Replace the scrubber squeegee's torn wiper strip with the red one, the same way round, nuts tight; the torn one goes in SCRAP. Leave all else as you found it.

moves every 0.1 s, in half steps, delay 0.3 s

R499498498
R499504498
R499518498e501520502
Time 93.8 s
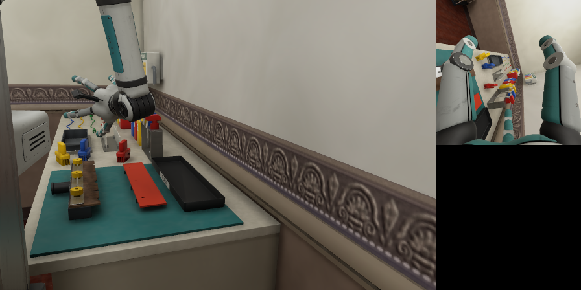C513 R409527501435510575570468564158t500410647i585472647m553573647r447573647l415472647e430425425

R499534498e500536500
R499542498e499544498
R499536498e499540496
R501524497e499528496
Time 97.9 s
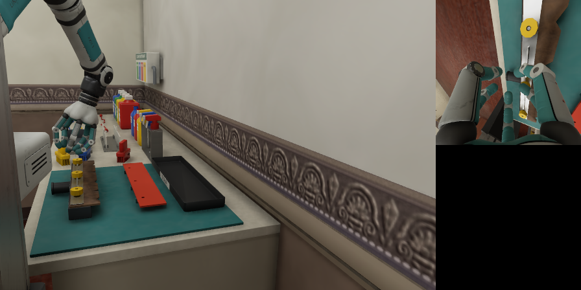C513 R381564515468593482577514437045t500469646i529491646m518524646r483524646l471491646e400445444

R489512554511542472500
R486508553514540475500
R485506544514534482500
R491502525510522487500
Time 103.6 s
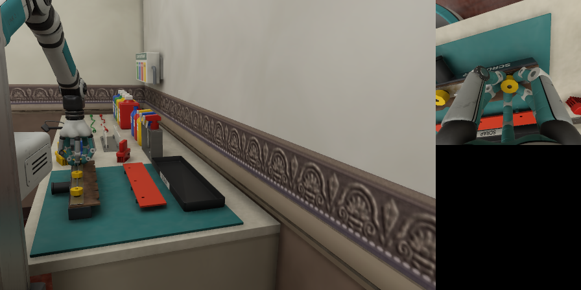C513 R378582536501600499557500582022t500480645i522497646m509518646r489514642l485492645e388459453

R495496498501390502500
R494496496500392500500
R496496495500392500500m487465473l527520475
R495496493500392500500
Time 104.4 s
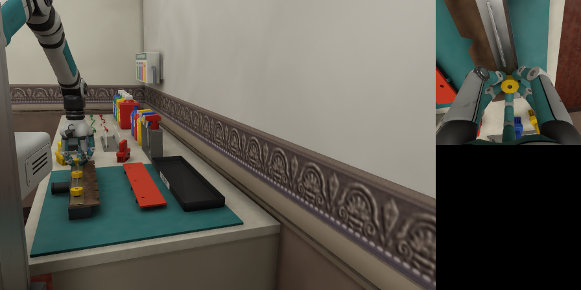C513 R378581537500600501416499555023t500480645i522494646m511517646r491515642l484495645e388459453

R501496491500392500500t500520488l526521476
R503498492500392500500
R503496492500390500500
R505496491500390500500t500519489i467507478m484468475r513483486l526516478
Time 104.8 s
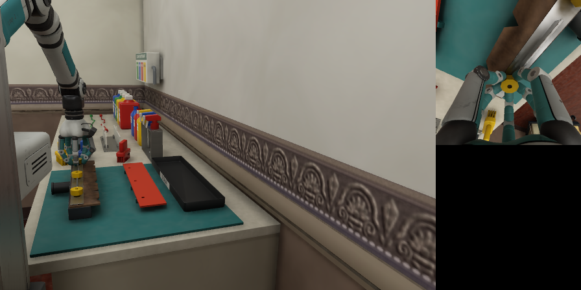C513 R377581537500600500402500479023t500480645i522495646m511517646r491515642l484495646e388459453

R506496493500392500500t500509495i484502492m493485491r506492494l512508492
R507496495501392502500t500500499i499500500m500500501r500500501l500501500
R507496497501420502500t500499500i500499500m501500500r500501500l499501500
R507496497500462500500i500499500m501500500
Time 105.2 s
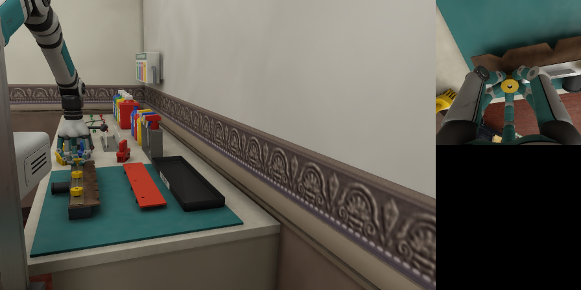C513 R376581536500600500447500415023t500479645i523494646m512517646r491515642l484495645e387459453

R506494498502518499500t500499500r501501499l500502499
R506488498502568499500t500499500i502499500m504500500r500501499l499502499
R506484498500598500500t500497499i503499499m505502499r499502499l498501498
R504488499500608500500t500497499i503499500r498502499
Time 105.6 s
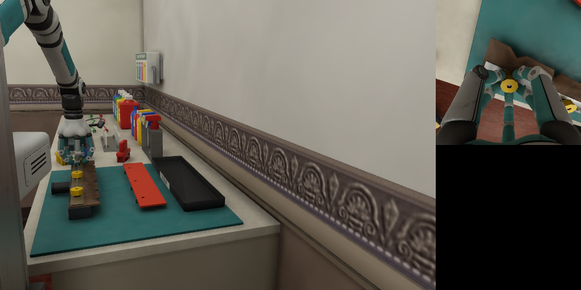C513 R377581536500600500489500401027t500477646i524493647m510519647r489517643l481493647e388459453

R503494501500608500500t500498500i501499500m502502500
R502498499500606500500t500501500
R504498499500606500500r501499500l502499499
R501498497502606499500t500501500m500501500r500499501l499499500
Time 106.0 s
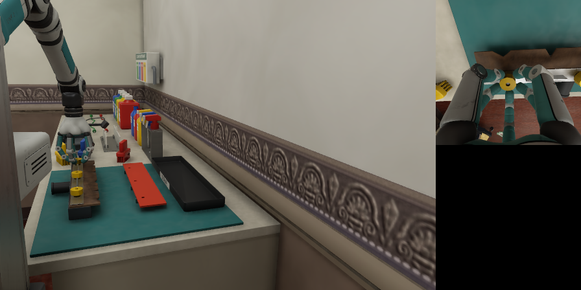C513 R377579536500600500428500431033t500474645i526492646m515520646r489520642l477495646e388458453

R501498497502606499500l499499501
R501498497500606500500r500499501l499498501
R502498499501606502500
R502498499501606502500t500499500l501500500
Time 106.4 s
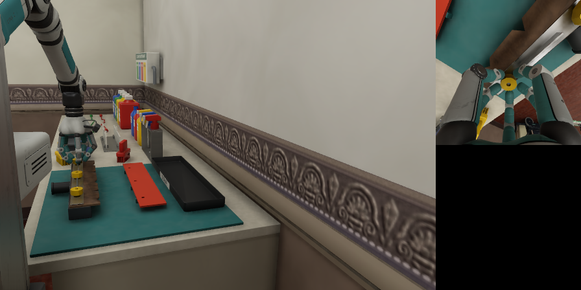C513 R377579536501600500400501502033t500475645i526492646m515521646r488520643l478494645e388458452

R501498497500608500500
R501498497500608500500l500501500
R502498499500606500500
R502498499500606500500
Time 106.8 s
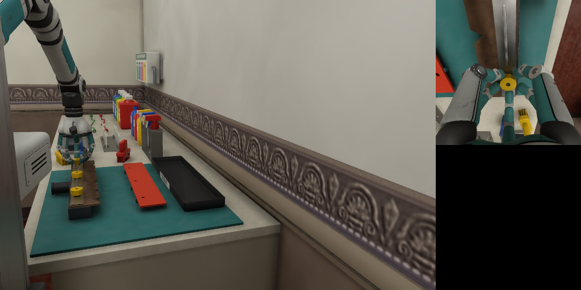C513 R377579536500600500430500572034t500475645i526492646m515521646r488519644l477493646e388458453

R503498497500606500500r500498499
R501498497500606500500
R502498499501606502500r500499500
R501498497501606502500r500499500
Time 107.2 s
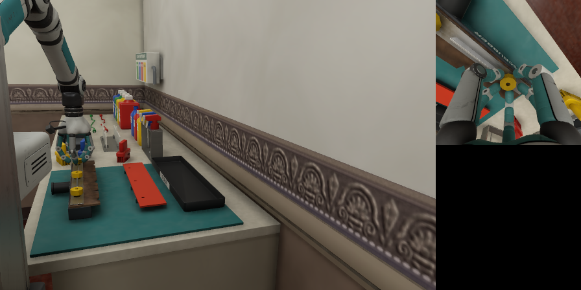C513 R377579536500600500501500600034t500474645i526492646m515521646r488519644l477493646e388458453

R503498497500606500500
R501498497500606500500
R501498497500608500500
R501498497500608500500
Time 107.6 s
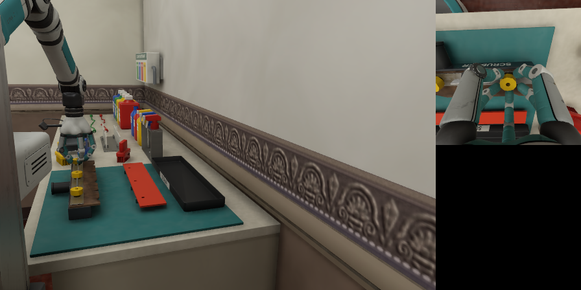C513 R377579536500600500564500577034t500474645i526492646m515521646r488519644l477493646e388458453

R500498500500606500500
R500498500500606500500t500500501i501500500m501502500r499501501l498499500
R502498499500606500500t500499501r498501501
R501498497500606500500
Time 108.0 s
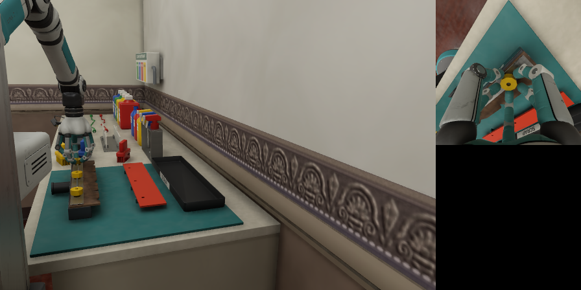C513 R377579536500600500600500499034t500474645i526492646m515521646r488519644l477493646e388458453

R501498497502606499500l499499500
R501498497502606499500t500499500r498501501l498499500
R501502497500576500500r498502501
R502508499500534500500i500499500m500499500r498502501l500500501
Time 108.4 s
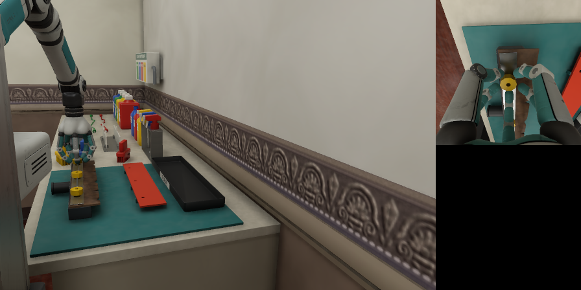C513 R377579536500600500571500429036t500473646i527492646m516523646r487520645l475493646e388458453

R502510499t500503500i497501500m498497500r500499501l504501500
R502506499i496501500m498496500r501498501l504501500
R501502497t500504501i496501500m497496500r502497501l505501500
Rt500504500i496501500m497496500r502496500l504501500
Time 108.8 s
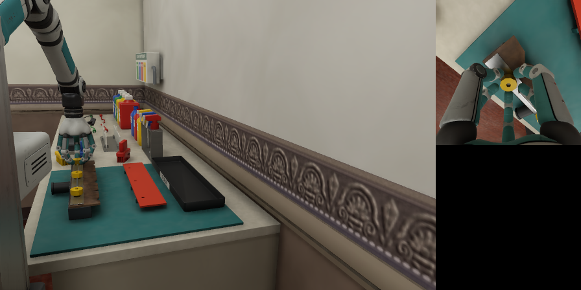C513 R377580536500600500533500406038t500473646i527492646m516523646r485521646l474492647e388459453

Rt500504500i496501500m497496500r503496500l504501500
Rt500505500i496501500m497496500r503496500l505502500
R502498499500498500500t500502500i497501499m498497499r502497499l503501499
R502500499500468500500t500511494i484505491m490486490r511486490l517505490
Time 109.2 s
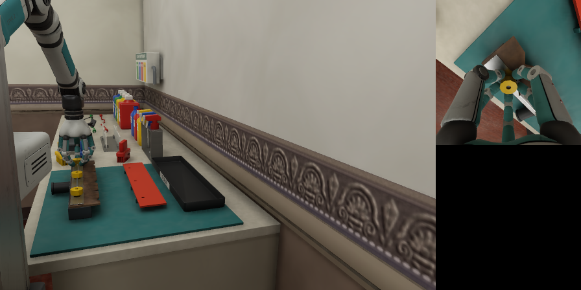C513 R377581536500600500534500406029t500478646i523493646m513519647r487518647l479493647e388459453

R503500497500426500500t500520487i472509481m482475480r518475480l529509480
R501498497500400500500t500524483i467511475m480471474r521471473l533511474
R502496499500392500500i468511476r521473475
R502496499500392500500t500523485i469511477
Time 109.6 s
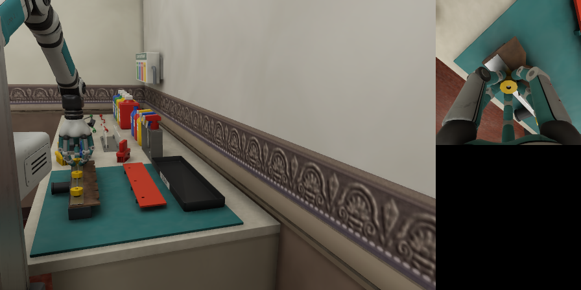C513 R377581536500600500548500413025t500480646i521493646m512517646r487516647l481494646e388459453

R504496499501392502500r523476476
R503496497501390502500r525478476
R502496499501390502500
R502496499500390500500
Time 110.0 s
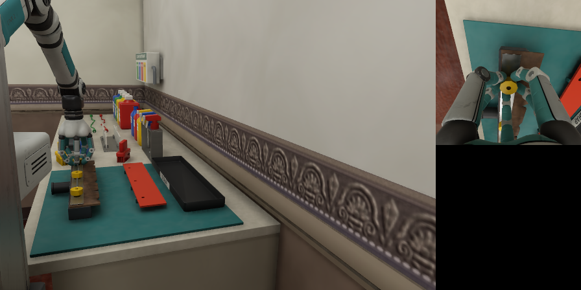C513 R377581536501600500593499462023t500481645i519494645m511517646r485513645l482494646e388459453

R502496499500392500500
R502496499501392502500
R502496499501392502500r525477476
R502496499501390502500
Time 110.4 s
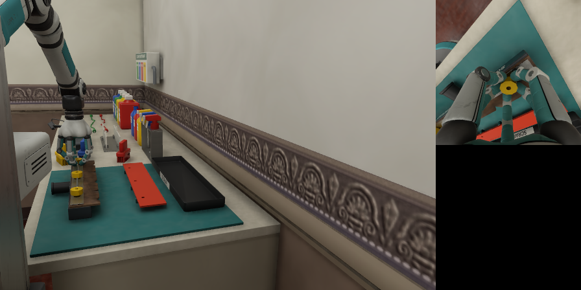C513 R377581536501600500587500550023t500481645i519493645m511517646r486514645l482495646e388459453

R502496499500390500500
R502496499500392500500r526478476l532509475
R499496498501392502500
R499496498501392502500
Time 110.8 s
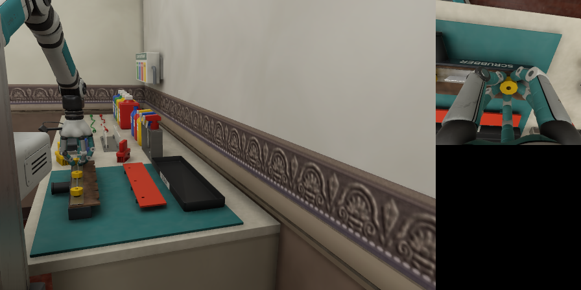C513 R377581536500600500526500597023t500481645i519493645m511516646r486514645l482495646e388459453

R499496498500392500500
R499496498500390500500
R499496498500390500500
R501496497500392500500
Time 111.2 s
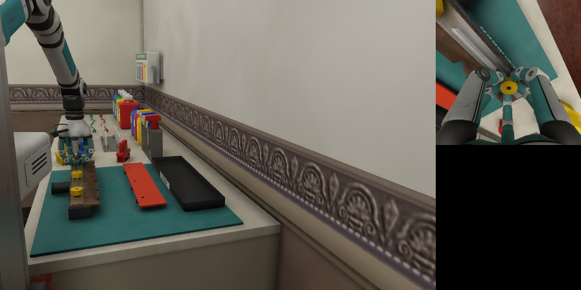C513 R377581536500600500449500586023t500481645i519493645m512516646r487514645l482495645e388459453

R501496497500392500500r526479476l532508476
R501496497500392500500
R500496496502392499500
R500496496502390499500
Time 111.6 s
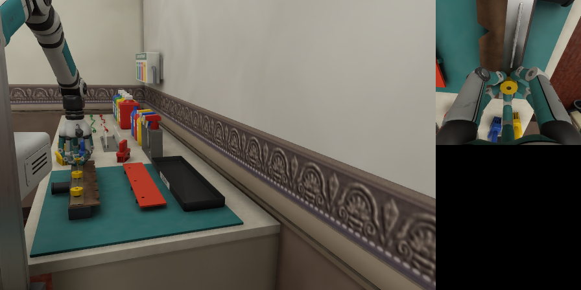C513 R377581536500600500403500524023t500481645i519493645m512516646r487515645l482495645e388459453

R500496496500390500500
R501496497500392500500
R501496497500392500500t500513493i482507489m488483488r515486489l519505489
R501496497500390500500t500501499i498501499m498498499r502498499l502500499
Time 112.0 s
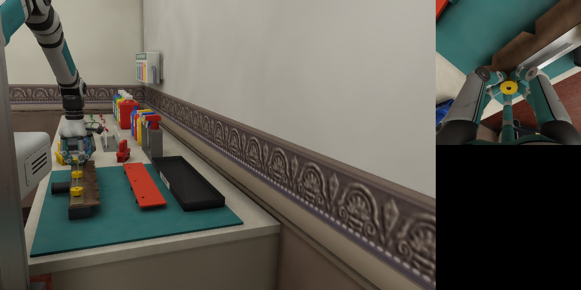C513 R377581536500600500415500447023t500481645i519493645m512516646r487515645l482495645e388459453

R503496497500408500500t500499500i501500500m500501500r499500500l499500500
R503496497501448502500r500501500
R501494497501500502500t500500499r501501499l500500499
R501488497502554499500t500500499i500500499m501500499r501501499l500500499
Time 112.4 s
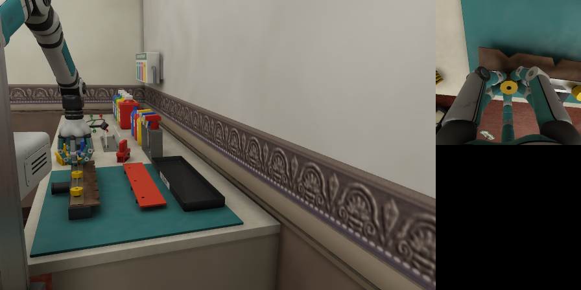C513 R377581536500600500477500403026t500479646i521493646m512517646r486515646l481494646e388459453

R501484497502590499500t500496499i503499499m503503499r499504499l497499499
R501486497500604500500t500494500i506499500m504506500r497506500l494498500
R502492499500608500500t500493501m504506501r498506501l494497500
R502498499500608500500t500497501i503500501m502503501l496498501
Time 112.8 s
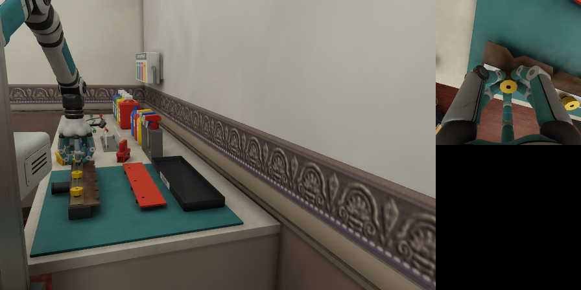C513 R377580536500600500465500406029t500477645i522492646m513518646r486517646l478494646e388458453

R502498499500606500500t500499501
R502498499500606500500
R502498499500606500500
R501498497500606500500
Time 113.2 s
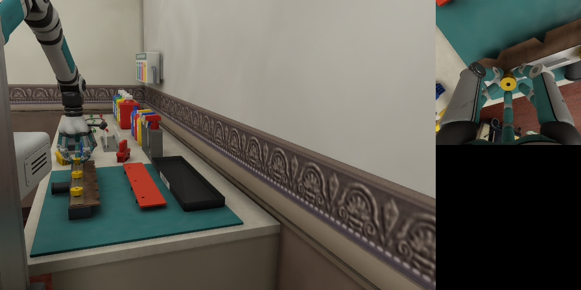C513 R377579536500600500409500458041t500471646i527491646m517523647r484522646l473491646e388458452

R501498497500606500500
R501498497500606500500
R501498497500606500500
R502498499500608500500
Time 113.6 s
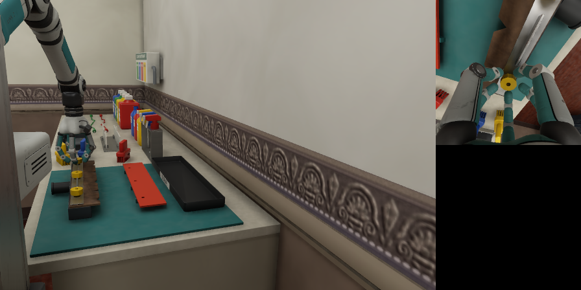C513 R377579536500600500406500534041t500471646i527491646m517523647r484523646l472491647e388458453

R502498499500608500500
R501498497502606499500
R503498497502606499500
R501498497501606502500
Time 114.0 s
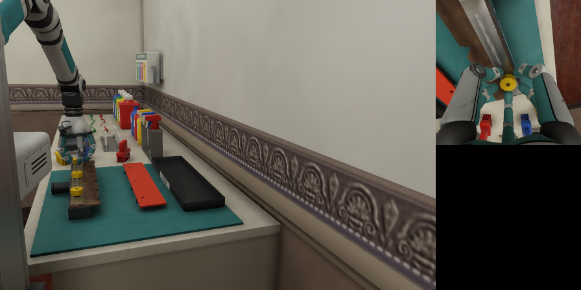C513 R377579536500600500458500591041t500471646i527491646m517523647r484523646l473491647e388458453

R502498499501606502500
R502498499500606500500
R502498499500606500500
R501498497500606500500
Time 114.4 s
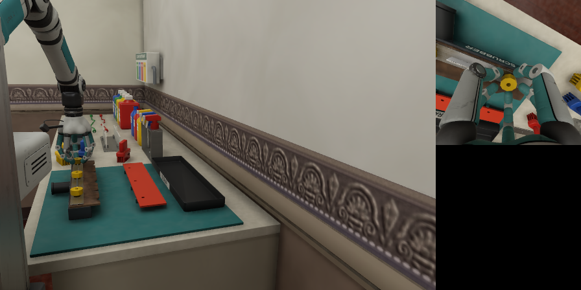C513 R377579536500600500534500594041t500471646i527491646m517523647r484523646l473491647e388458452

R501498497500606500500
R501498497500606500500
R502498499500606500500
R502498499500606500500
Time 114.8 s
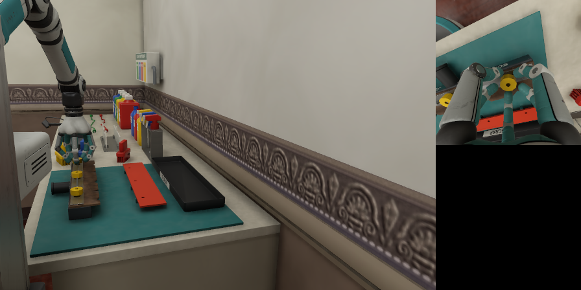C513 R377579536500600500586500552041t500471646i527491646m517523647r484523646l473491647e388458453

R502498499502608499500
R501498497502608499500
R501496497500606500500
R501496497500606500500
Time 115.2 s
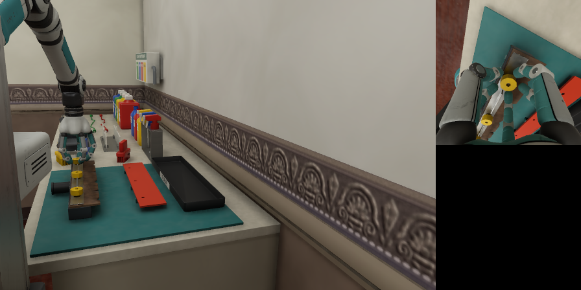C513 R377579536500600500597500477041t500471646i527491646m517523647r484523646l473491647e388458453

R502502499500586500500
R501508497500546500500
R501510497t500503500i498501500m498498500r501498500l503501500
R501508497t500505500i496501500m497496500r503496500l505502500
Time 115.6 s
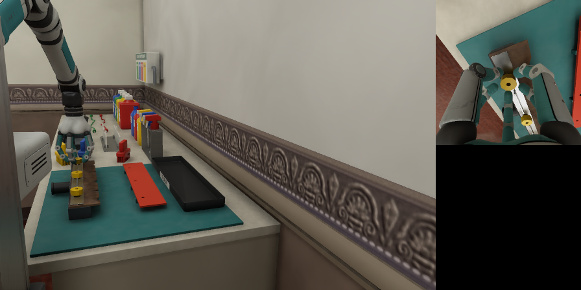C513 R377579536500600500545500411041t500471646i527491646m517523647r484523646l473491647e388458453

R502504499
Rt500505500i496501500m497496500r503496500l505502500
Rt500505500i496501500m497496500r503496500l505501500
Rt500505500i496501500m497496500r503496500l505501500
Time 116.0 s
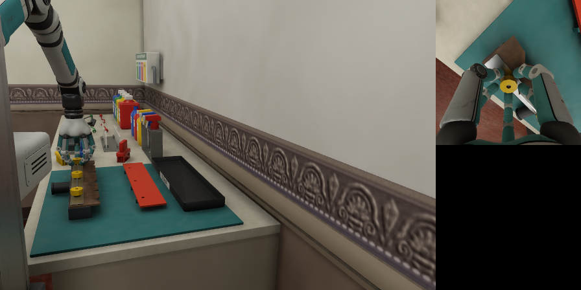C513 R377581536500600500534500406037t500474647i525492646m516522647r484521646l474492647e388459453

Rt500501500i496501500m500500499r503496500l501500500
R501498497501480502500t500504498i496501498m496495497r503496497l506502497
R501500497501438502500t500514493i483506490m488483489r511484489l519506489
R504498499500406500500t500523486i471509480m481473479r518475479l530511479
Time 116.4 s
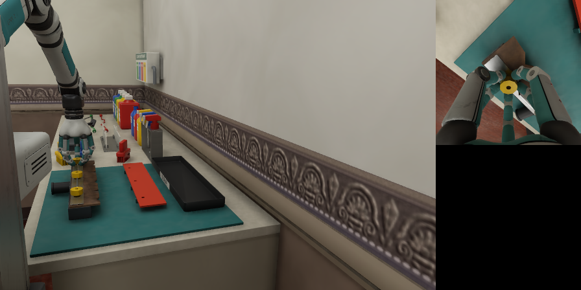C513 R377581536500600500534500406028t500479647i521493647m513519648r487517647l479493647e388459453

R502498499502394499500t500526483i467510475m479470474r521472474l534512474
R501496497500392500500i468509476m479472475r521473475l533513474
R501496497500392500500t500524484l532514475
R502496499500392500500m479472475
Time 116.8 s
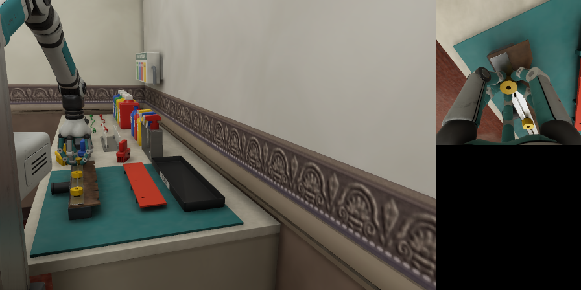C513 R377581536500600500574500433024t500481646i520495646m512517646r488515646l481493646e388459453

R502496499501390502500i468507477r522473475
R502496499501390502500
R502496499500392500500
R502496499500392500500
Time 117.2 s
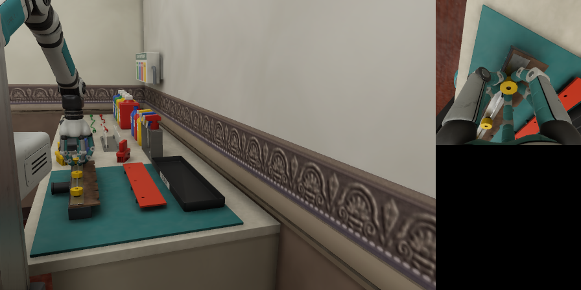C513 R377581536500600500600500506024t500481646i519495645m512517646r488515646l482493646e388459453

R502496499500392500500
R502496499501392502500l531516475
R502496499501392502500
R502496499500392500500
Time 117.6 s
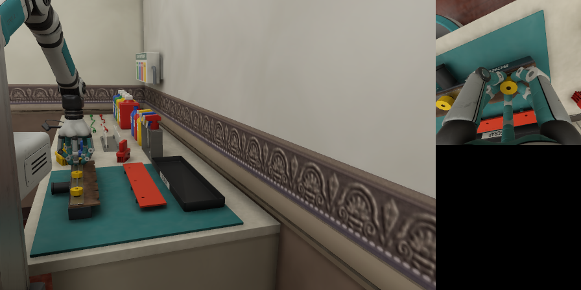C513 R377581536500600500573500568024t500481646i519495645m512517646r488516646l482492646e388459453

R500496500500390500500
R500496500500390500500
R499496498500392500500
R499496498500392500500i467507476
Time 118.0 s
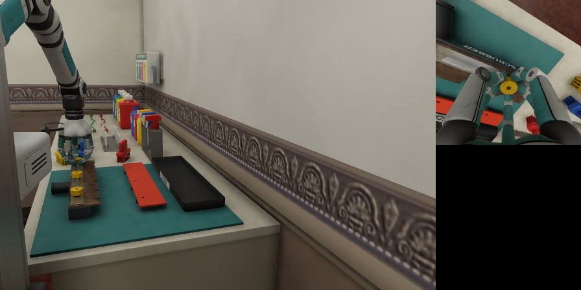C513 R377581536500600500492500600024t500481646i519495645m513516646r488516646l481493646e388459453

R499496498500392500500
R501496497500392500500
R501496497500392500500
R501496497500392500500
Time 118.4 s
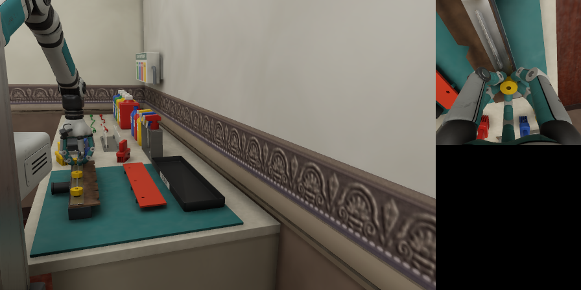C513 R377581536500600500423500564024t500481646i519494645m513516646r488516646l481493646e388459453

R501496497500392500500
R501496497500390500500
R501496497500390500500
R501496497500392500500i467506476r522473475l531516475
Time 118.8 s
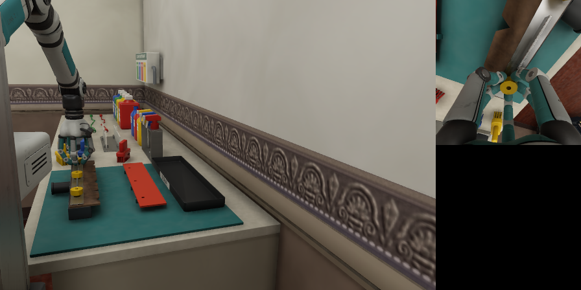C513 R377581536500600500400500491024t500481646i519494645m513516646r488516646l481493646e388459453

R501496497500392500500t500517490i476505485m484480484r516480484l523511484
R501496497500392500500t500505497i492501496m495494496r505494496l507504496
R501496497500398500500t500499500i500501500m499500500r499500500l500499500
R501496497500436500500i501500500m500501500
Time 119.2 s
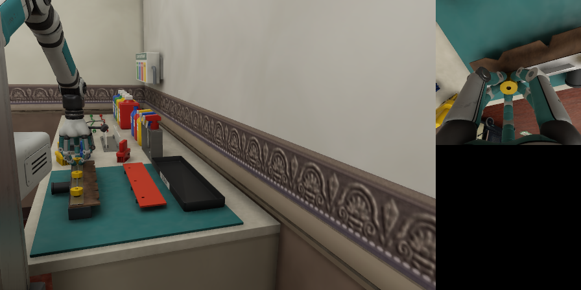C513 R377581536500600500437500422024t500481646i519494645m513516646r489516646l481494646e388459453

R501496497502482499500r500501500l500500499
R501490497502540499500t500500499i500499499m501500499l500501499
R501484497500584500500t500497499i502499499m502502499r499503499l497500499
R501484497500602500500t500494500i506497500m503505500r496506500l494499500
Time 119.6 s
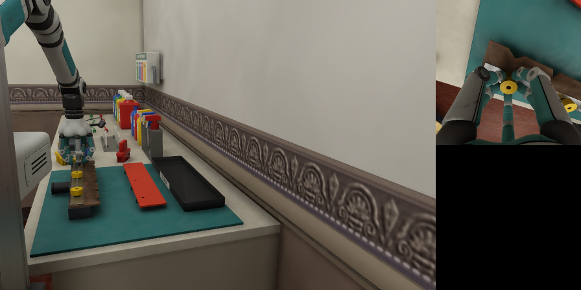C513 R377581536500600500490500401028t500479646i522494646m513518647r486517647l480492647e388459453

R502490499500606500500t500494500r496505500
R502496499500606500500i504498501
R502500499500606500500t500498500
R501500497500606500500
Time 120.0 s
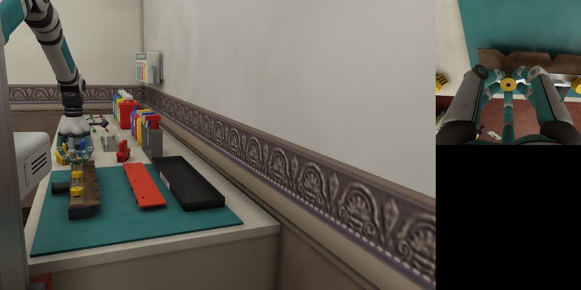C513 R377579536500600500444500417033t500475646i524493645m515520646r486520646l477492646e388457452

R501498497500608500500
R501496497500608500500
R502498499500606500500
R502498499500606500500
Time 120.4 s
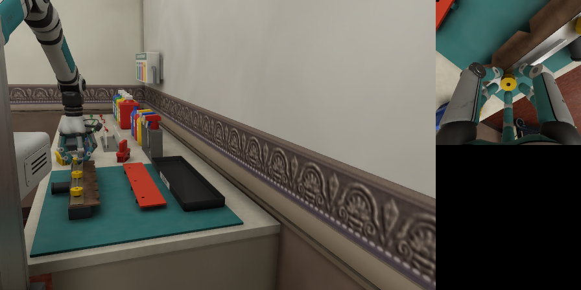C513 R377579536500600500402500480041t500471646i527491646m517523647r483523646l473491646e388458452

R503498497500606500500
R503498497502606499500
R502498499502606499500
R500498500501606502500
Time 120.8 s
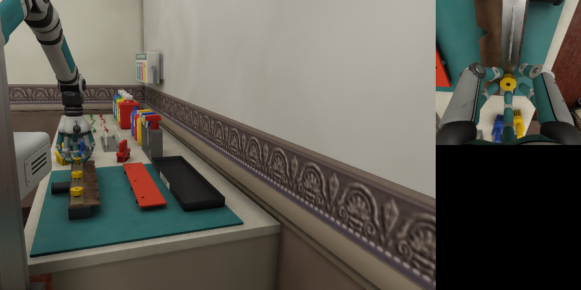C513 R377578536500600500417500555042t500471646i527491646m517523647r483523646l473491646e388458453

R502498499501606502500
R503498497500606500500
R501498497500606500500
R501498497500606500500
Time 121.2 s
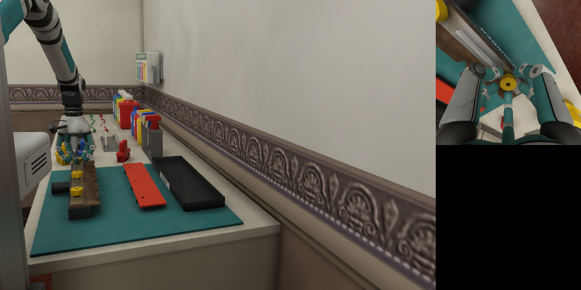C513 R377578536500600500489500599042t500471646i527491646m517523647r483523646l473491646e388457452

R502498499500606500500
R502498499500606500500
R501498497501608502500
R501498497500608500500
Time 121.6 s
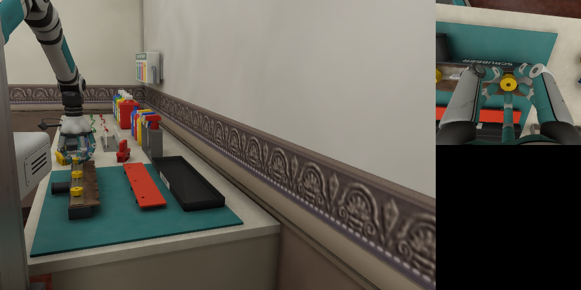C513 R377578536500600500562500578042t500471646i527491646m517523647r483523646l473491646e388458452

R502496499500606500500
R502498499500606500500
R501498497502606499500
R501498497502606499500
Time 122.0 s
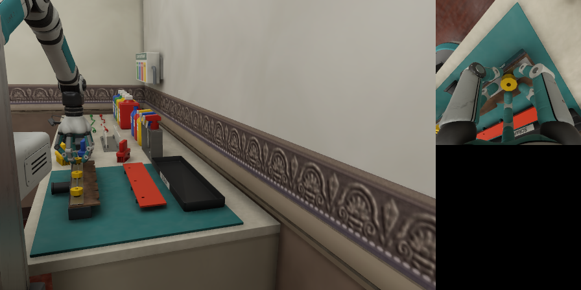C513 R377578536500600500598500520042t500471646i527491646m517523647r483523646l473491646e388458452

R501498497500606500500
R502498499500606500500
R502500499500596500500
R501504497500558500500
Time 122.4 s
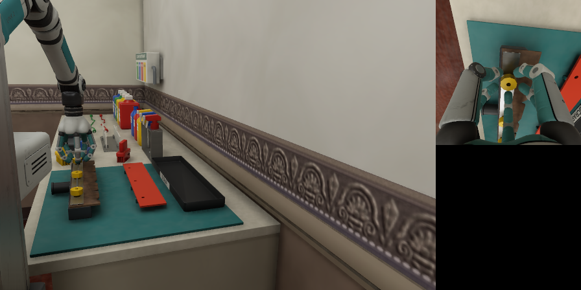C513 R377578536500600500584500446042t500471646i527491646m517523647r483523646l473491646e388457452

R501510497500522500500t500501500i499500500m499498500r501499500l501501500
R502510499t500504500i496501500m497496500r503496500l504502500
hold
R501500497t500504500i496502500m497496500r503496500l504501500
